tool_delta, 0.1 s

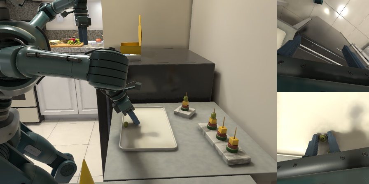R -12 405 760, 47 87 13, 27 1 -96, 25. L -286 122 1097, 0 100 0, -40 0 92, 110. Base. Camera 430, 0 35 94, 100 0 0

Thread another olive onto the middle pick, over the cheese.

R501500500500501500497 L500500500 B500500500
